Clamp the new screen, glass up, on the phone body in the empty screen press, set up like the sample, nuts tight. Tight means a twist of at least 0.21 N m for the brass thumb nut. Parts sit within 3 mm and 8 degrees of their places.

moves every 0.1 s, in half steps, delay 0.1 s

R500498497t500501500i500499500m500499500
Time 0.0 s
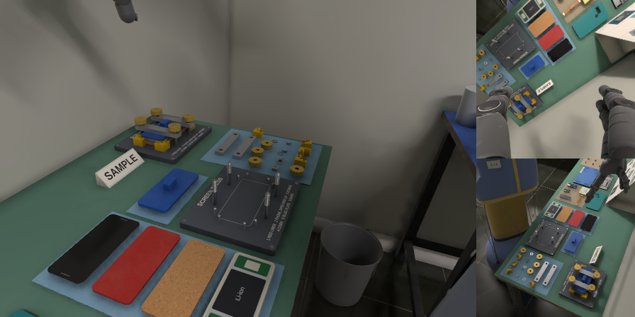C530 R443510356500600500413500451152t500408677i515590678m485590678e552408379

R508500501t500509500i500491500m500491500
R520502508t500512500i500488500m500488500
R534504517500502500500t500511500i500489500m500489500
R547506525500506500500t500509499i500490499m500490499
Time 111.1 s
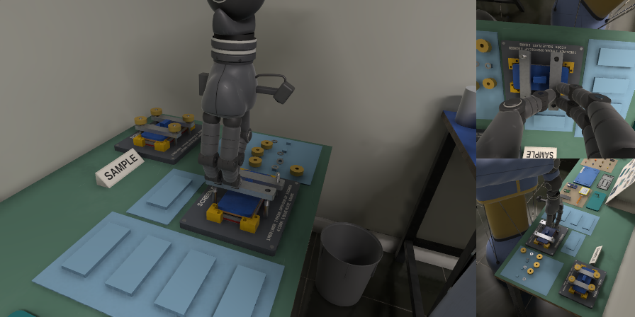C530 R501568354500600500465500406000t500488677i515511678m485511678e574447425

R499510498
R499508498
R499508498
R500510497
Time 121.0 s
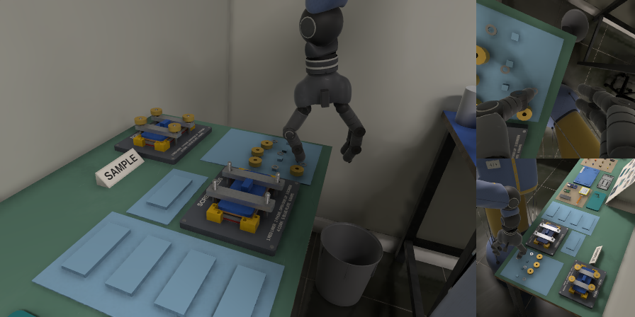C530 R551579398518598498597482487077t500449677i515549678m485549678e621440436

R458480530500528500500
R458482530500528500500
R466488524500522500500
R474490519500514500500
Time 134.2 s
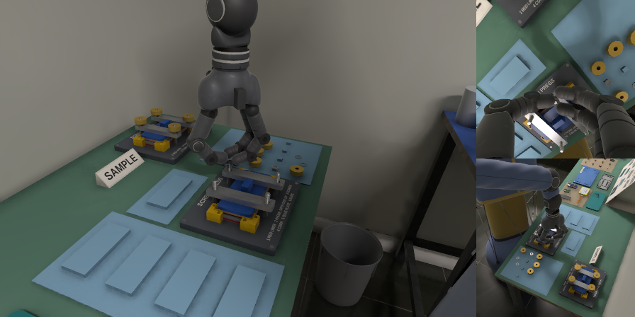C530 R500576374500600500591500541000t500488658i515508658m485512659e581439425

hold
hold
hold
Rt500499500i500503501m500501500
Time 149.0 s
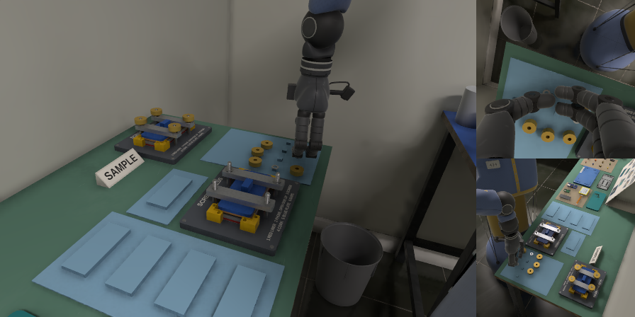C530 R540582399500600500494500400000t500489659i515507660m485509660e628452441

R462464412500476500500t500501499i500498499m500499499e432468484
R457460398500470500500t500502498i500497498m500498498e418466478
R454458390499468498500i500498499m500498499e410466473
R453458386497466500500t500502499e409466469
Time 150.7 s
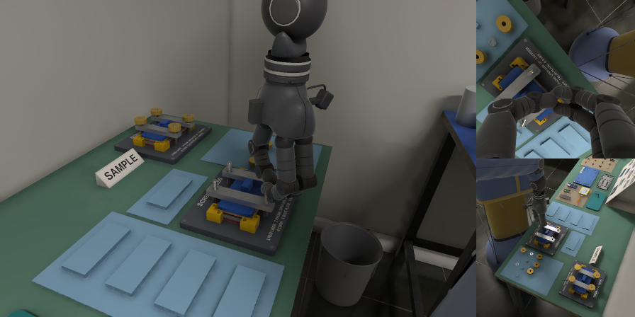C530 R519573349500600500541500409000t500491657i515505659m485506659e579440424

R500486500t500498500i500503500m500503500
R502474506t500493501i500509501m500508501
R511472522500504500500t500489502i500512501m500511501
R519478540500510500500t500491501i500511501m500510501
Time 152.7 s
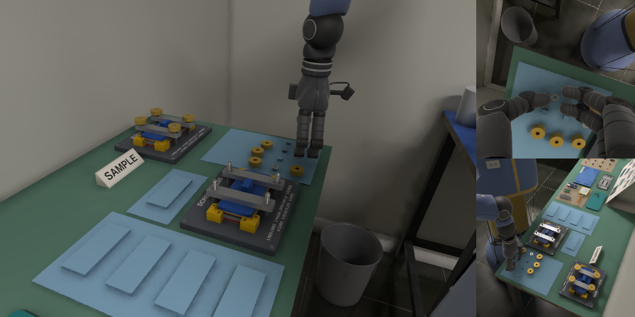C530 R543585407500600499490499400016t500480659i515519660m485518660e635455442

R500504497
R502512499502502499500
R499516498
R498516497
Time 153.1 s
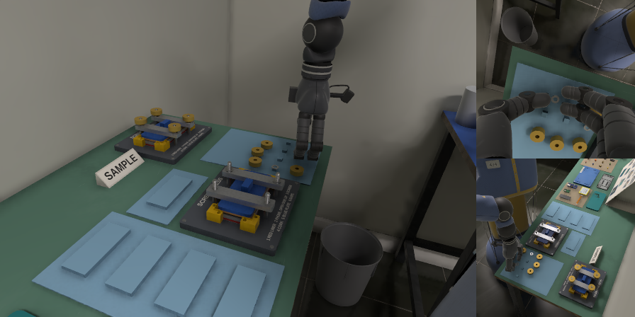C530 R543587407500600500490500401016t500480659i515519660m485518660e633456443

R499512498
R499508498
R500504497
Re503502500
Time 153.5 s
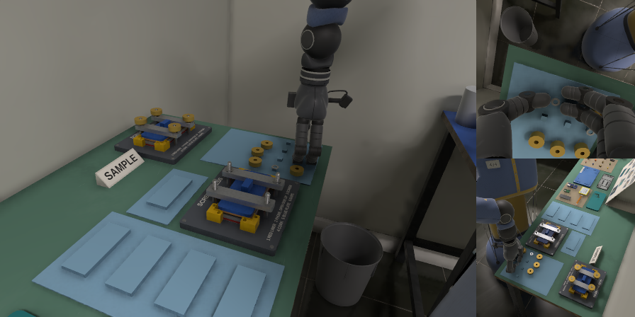C530 R543589407500600500490500401016t500480658i515518660m485518660e633458443

hold
hold
Rt500505500i500496500m500496500
R499502498502500499500t500506500i500495500m500495500
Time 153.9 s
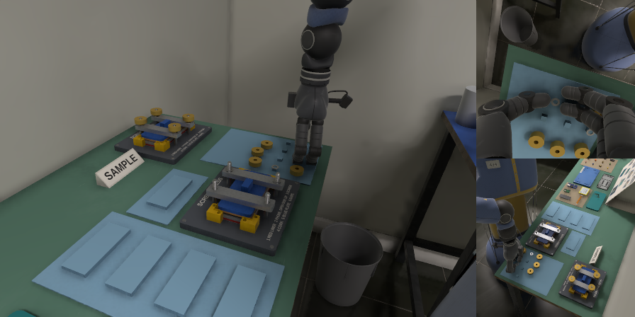C530 R543589407500600500490500401015t500480658i515518660m485518660e633457443

hold
Rt500504500i500495500m500495500
R500498497t500498500i500495500m500500501
R500496497i500495500
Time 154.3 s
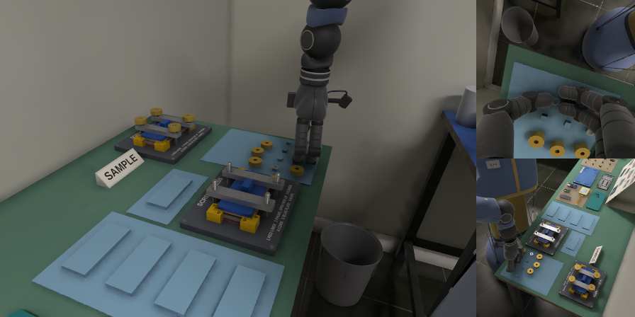C530 R543589407501600501490501401006t500485659i515512660m485515660e632457443

R500490497i500495500
R500484497t500501500i500501500m500499500
Rt500503499i500500499m500497499
Rt500504499i500500499
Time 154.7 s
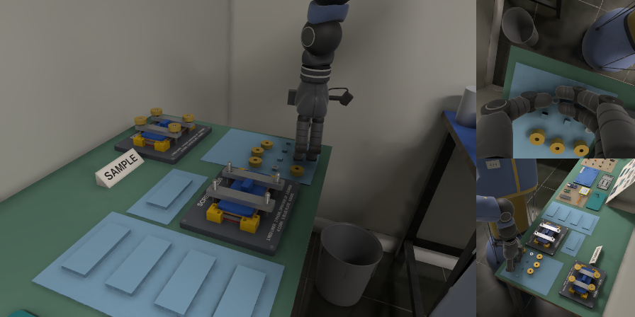C530 R543587407501600501490501401005t500484658i515510660m485514660e633456442

Rt500505500i500497500m500495499
Rt500504501i500497501m500495500
Rt500495501i500508501m500505500
Rt500492500i500511500m500508500
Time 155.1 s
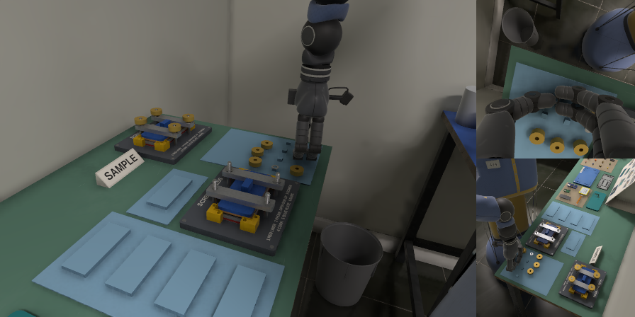C530 R543587407501600501490501401000t500488659i515509660m485510660e633456442

Rt500492500i500510500
hold
hold
hold
hold
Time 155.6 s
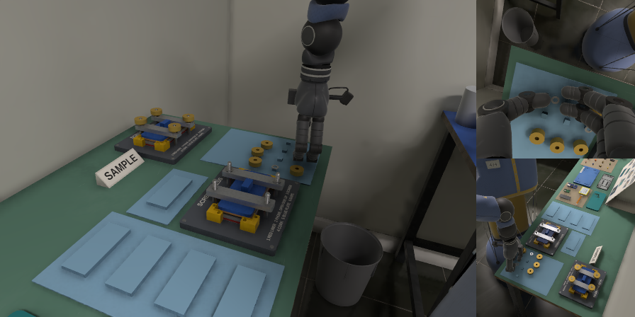C530 R543587407501600501490501401016t500480659i515518660m485518660e633456442

R499502498
R499508498
R499510498498500501500
R500508497
hold
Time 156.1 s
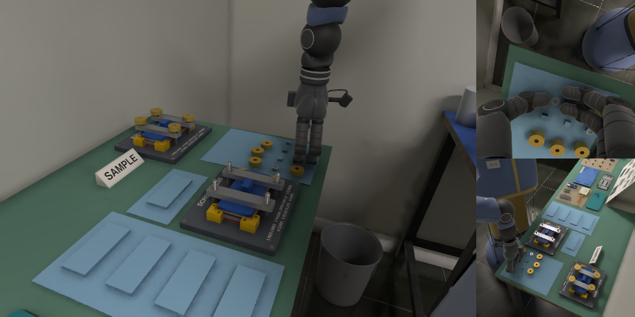C530 R543589407500600500490500401016t500480658i515518660m485518660e633458443

hold
Rt500505500i500495500m500496500
R502502496
Rt500505500m500496500
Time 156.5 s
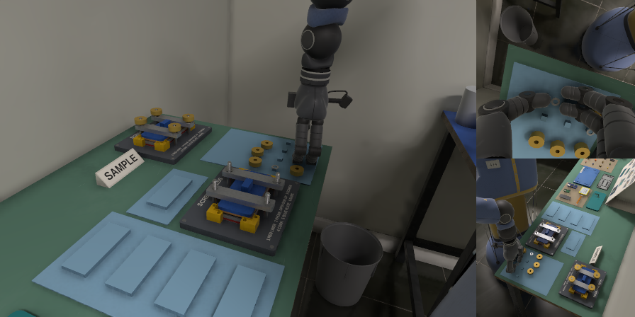C530 R543589407500600500490500401013t500482658i515517660m485517660e633458443

Rt500504500i500495500m500496500
Rm500496501
Rt500498500i500495500m500501500
Rt500498500i500495500
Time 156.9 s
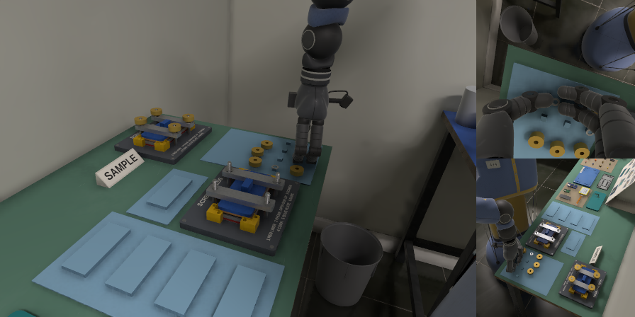C530 R543589407500600500490500401006t500485659i515512660m485515660e633458443

Ri500495500m500501500
Rt500502500i500501500m500498500
Rt500503499i500500499m500497499
hold
Rt500503499
hold
R500500497
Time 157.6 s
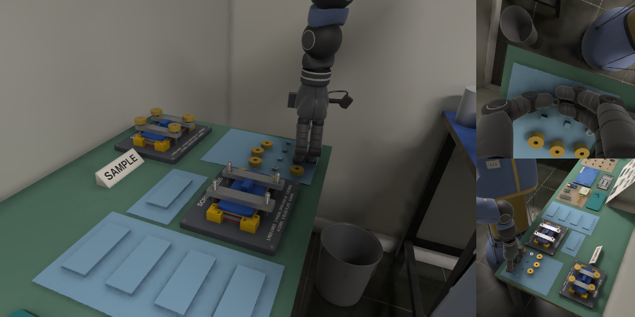C530 R543589407500600500490500401005t500485658i515509659m485515660e633458443

R500498497
R500494497
R500488497
R499482496
R496476488
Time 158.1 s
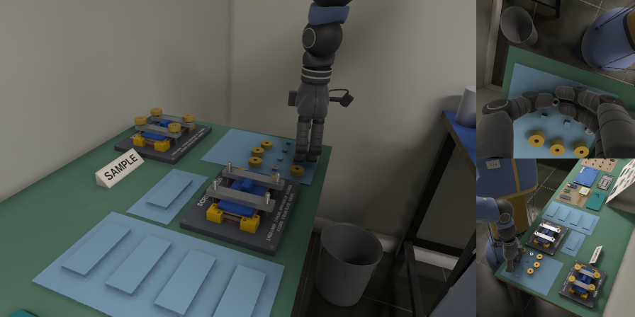C530 R543588407500600500490500401004t500485658i515509659m485515660e634457443

R490472480500498500500e493480493
R483470463500494500500
R475468444500488500500
R469468426500482500500
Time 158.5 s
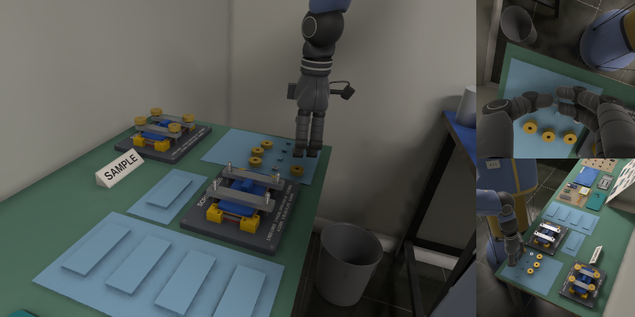C530 R540582399500600500494500400004t500485658i515509659m485515660e629452441

R462466412500476500500e432468484
R457462398500470500500
R453458389500468500500
R452458387499468498500
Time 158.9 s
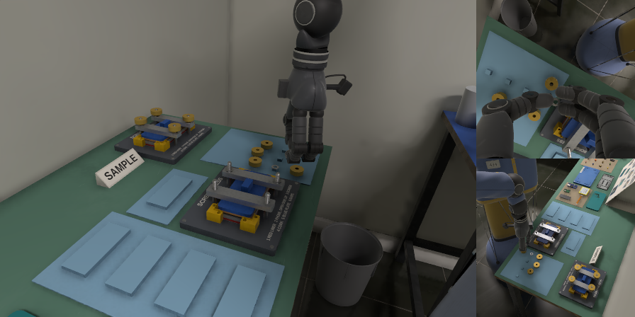C530 R533575382500600501512501401004t500485658i515509659m485515660e616446437

R453458389499468498500e407464463
R456464396497470500500e415466460
R461476407498474501500
R469498426498480501500
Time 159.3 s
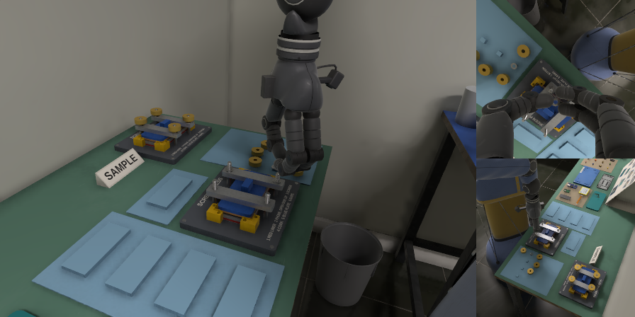C530 R523567359500600501534501406004t500485658i515509659m485515660e594437429

R476518446498488501500
R485528469
R494528485
R499516496
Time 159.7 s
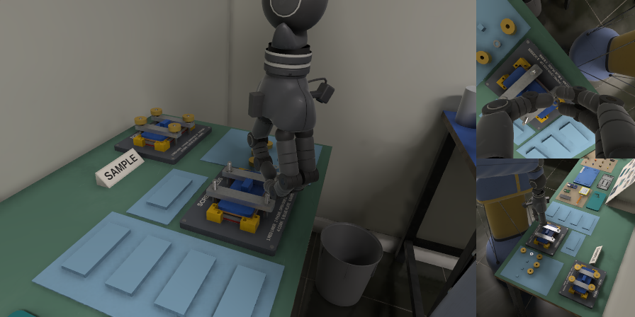C530 R519571350500600500541500409004t500485658i515509659m485515660e581439424

R500504497500500500500
hold
hold
hold
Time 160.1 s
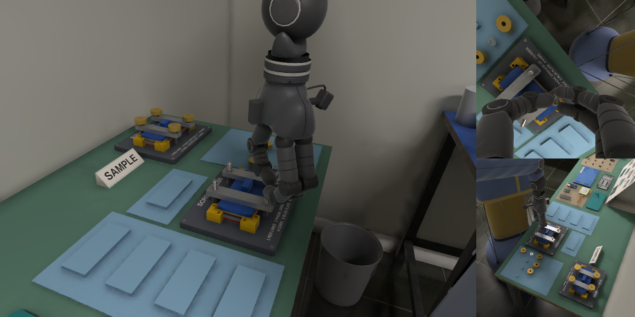C530 R519573349500600500541500409004t500485658i515509659m485515660e579441425

R500502500
R502504499
R500506497
R500504497
R499504498
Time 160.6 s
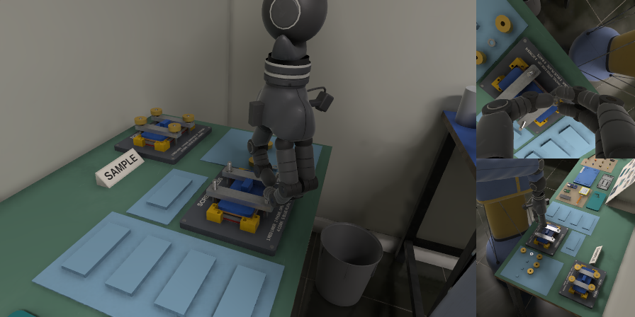C530 R519574350500600500541500409004t500485658i515509659m485515660e579442425

R499506498
R498506497
R498504497
R500502497
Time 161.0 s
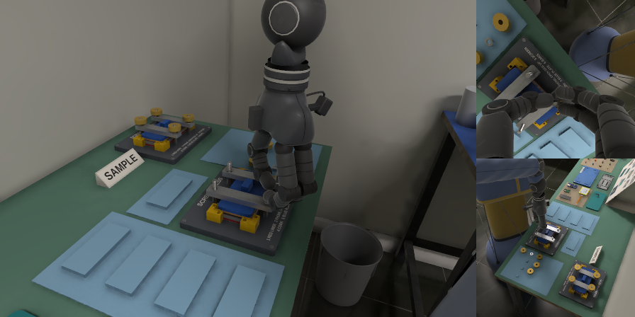C530 R519576350500600500541500409004t500485658i515509659m485515660e579443426

R500500497
hold
Rm500495498
Rt500502499m500497499
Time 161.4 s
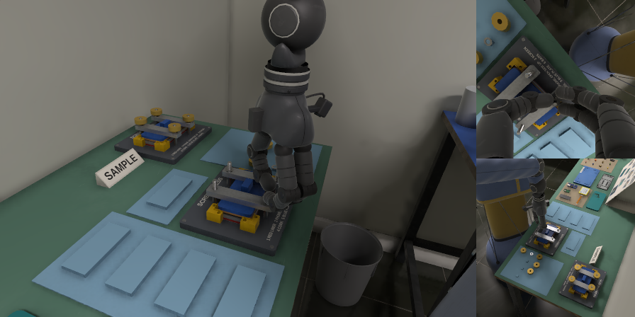C530 R519576350500600500541500409004t500485658i515509659m485515660e578443426

Rt500501500m500499500
Rt500499500i500501500m500501500
Rt500498500i500503500m500503500
Rt500496500i500504500m500504500
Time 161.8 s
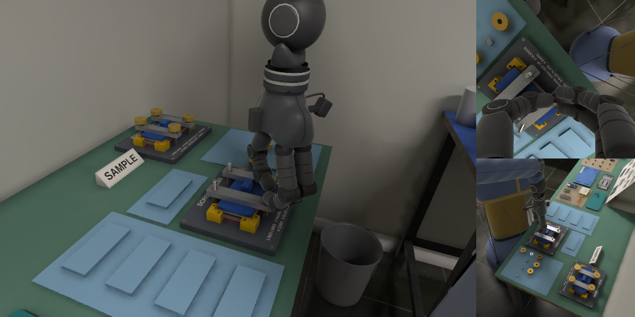C530 R519576350500600500541500409005t500485658i515509659m485515660e578443426

Rt500495500i500508501m500504500
Ri500507501m500502500
Ri500506501
hold
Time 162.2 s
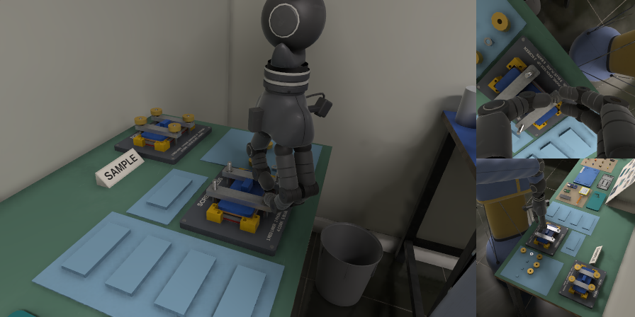C530 R519576350500600500541500409015t500480658i515516659m485519660e578443426

hold
hold
R499496498
R499494498
hold
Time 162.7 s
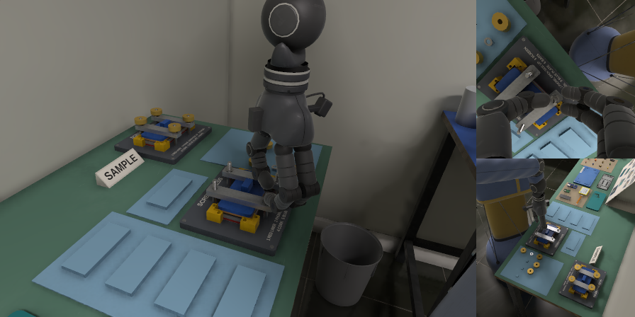C530 R519576350500600500541500409017t500479658i515519660m485519660e579443426

hold
hold
R499486498t500501500e509488499
R502474503500502500500e520478498
R506470518500510500500
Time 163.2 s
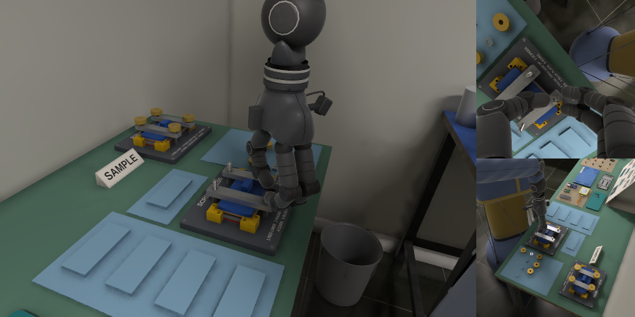C530 R519575350500600500541500409017t500479658i515519660m485519660e579442425

R508474536500520500500
R510488559500532500500
R515504576500544500500
R518516588502552499500
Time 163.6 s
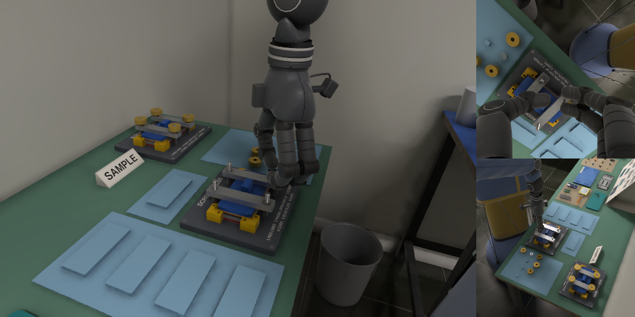C530 R521570360500600500523500403016t500480658i515519660m485519660e593441430

R520522597502558499500e577528536
R519526592502556499500e568530530
R518526583502550499500e561532528
R513528567502540499500e545532522
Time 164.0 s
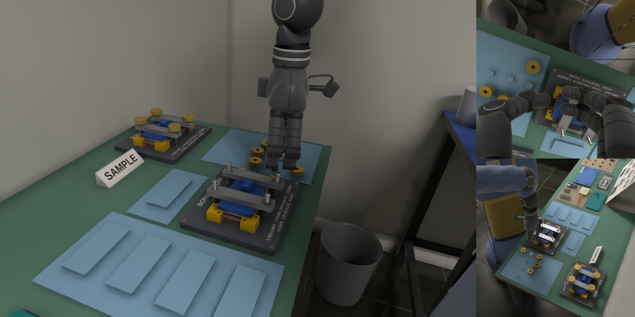C530 R525575380500600500483500401016t500480658i515519660m485519660e607447437

R510528549501530502500
R506530530503516500500
R503526515503506500500
R501514504
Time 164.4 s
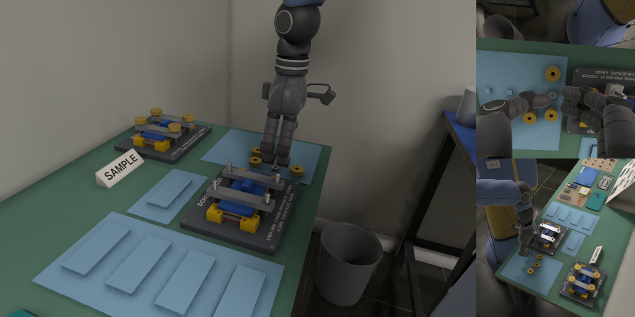C530 R527581390500600500465500406016t500480658i515519660m485519660e612451439

R500504500
R500498497500500500500
hold
R499500498
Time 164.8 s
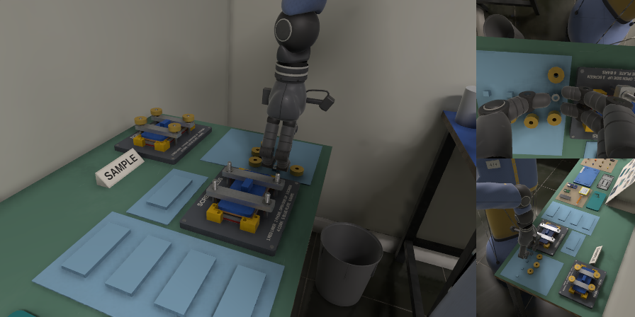C530 R528583390500600500464500407016t500480658i515519660m485519660e612453440

R498506497
R498512497
R499514496
R500512497
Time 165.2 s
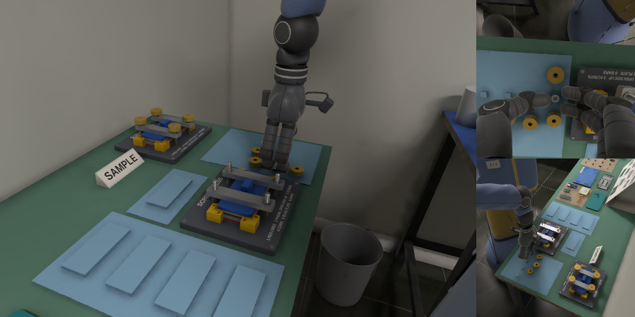C530 R527585390500600500465500406016t500480658i515519660m485519660e611455440

R499510498
R499508498
hold
hold
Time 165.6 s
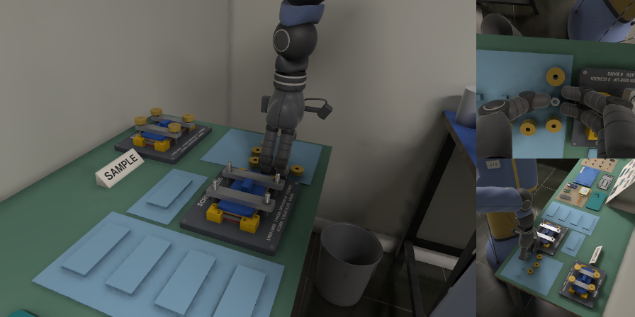C530 R527588390500600500465500407016t500480658i515519660m485519660e611457441

hold
Rt500504500i500495500m500495500
hold
Rt500504500m500495500
Rt500503500i500495500m500495500
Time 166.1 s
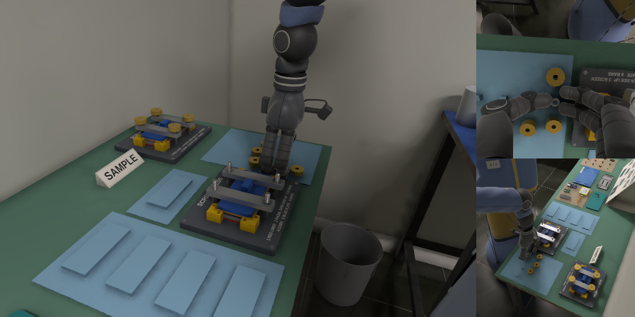C530 R527588390500600500465500406008t500484658i515514660m485515660e611457441

Rt500503500i500495500m500495500
Rt500503500i500495500m500495500
Rt500499500i500495500m500499499
Rt500500499i500500499m500498498
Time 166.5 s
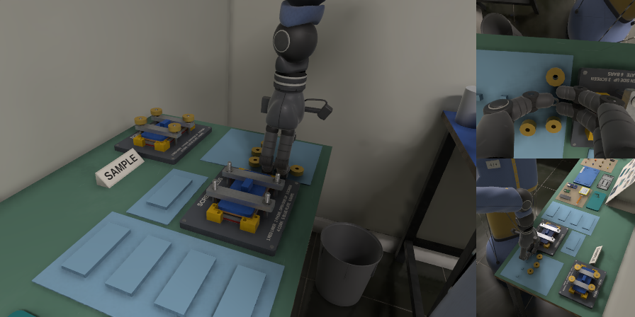C530 R527588390500600500465500406002t500486659i515509660m485512661e611457441

Rt500502498i500500499m500497498
hold
R499496498t500503499i500499500m500496499
R499494498
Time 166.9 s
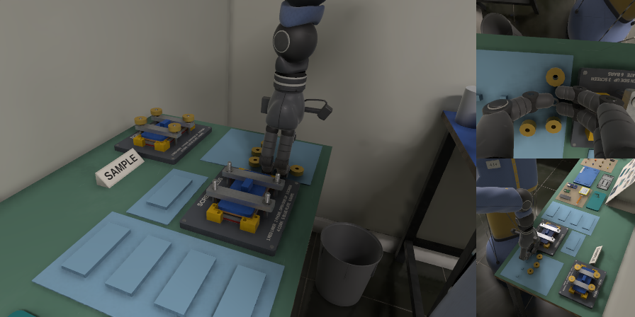C530 R527588390500600500465500406002t500486658i515509659m485512661e611457441

R499490498m500496498
R499484498m500495498
R498476497i500499500e503482493
R494472492
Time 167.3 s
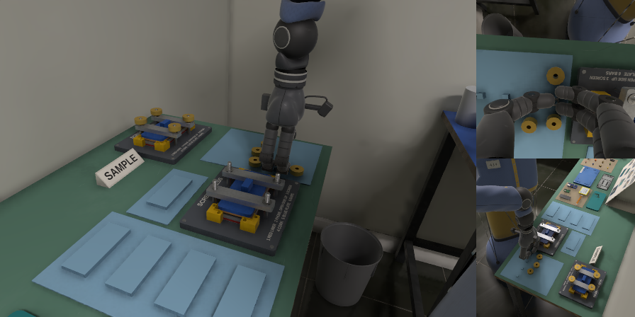C530 R527586390500600500465500406000t500487658i515508659m485511661e611456441

R486468480t500502499
R475468469
R460470455
R448474441e436482479
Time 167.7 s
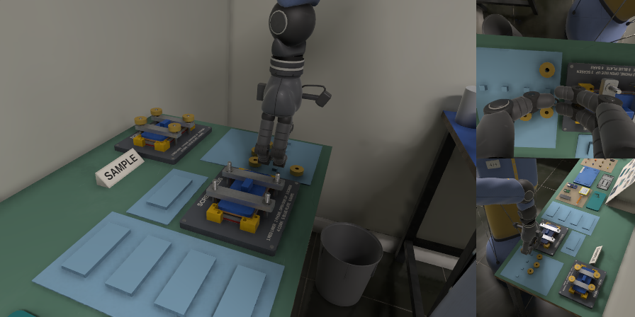C530 R522579384500600500465500407000t500487658i515507659m485511661e605450437

R438476431e418484470
R431474424e410488466
R432478421e412492467
R438480426e422492467
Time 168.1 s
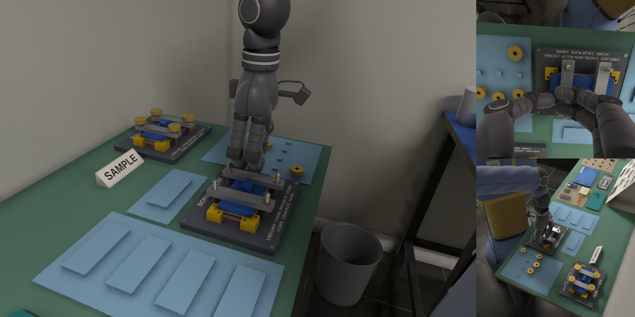C530 R508574369500600500464501407000t500487658i515507659m485511661e586446430

R448484437
R457488447
R467496460
R475504471
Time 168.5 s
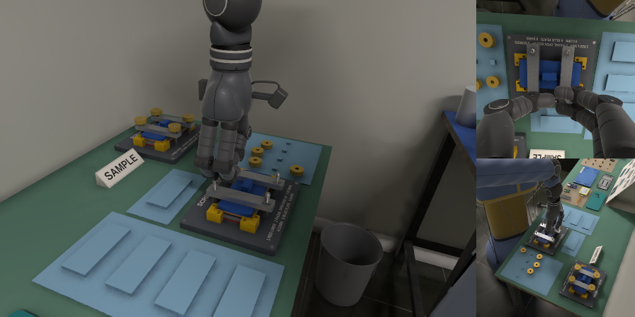C530 R498572358500600500464500407000t500487658i515507659m485511661e573445424

R486506483500500500500
R494502492
hold
hold
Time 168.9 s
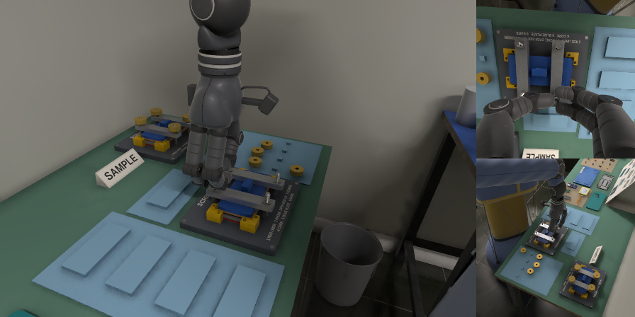C530 R497573356500600500464500407000t500487658i515507659m485511661e570446423

hold
hold
R498502497
R499506496
R499506496
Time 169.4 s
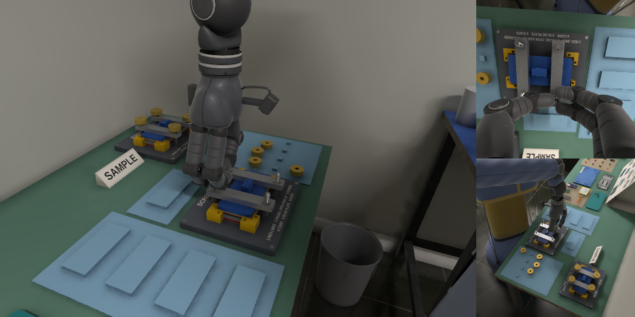C530 R496573356500600500465500407000t500487658i515507659m485511661e570447423

R500504497
R499504498
R499506498
R500506497
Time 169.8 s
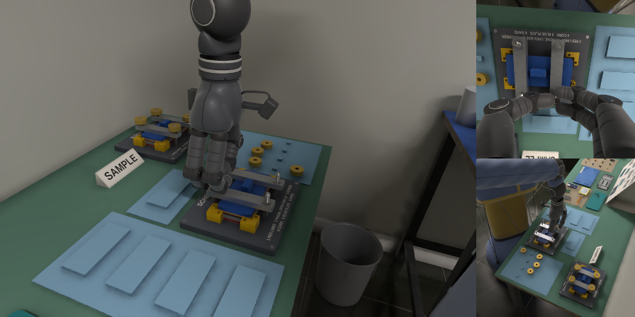C530 R497575356500600500465500407000t500487658i515507659m485511661e569448423

R500504497
hold
R498500497
hold
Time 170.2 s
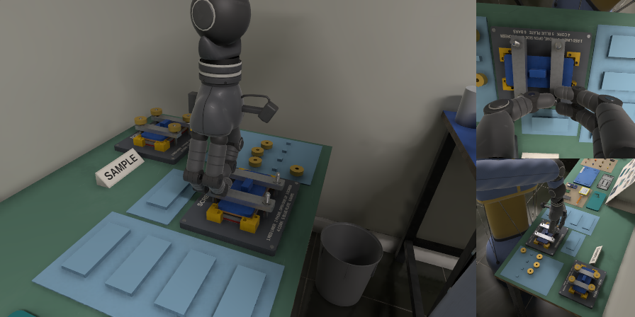C530 R497576356500600500465500407000t500487658i515507659m485511661e569448423

hold
Rm500498499
Rt500501500m500499500
Rt500499500i500501500m500501500
Rt500497500i500503500m500502500
Rt500496500i500504500m500504500
Rt500494500i500508500m500507500
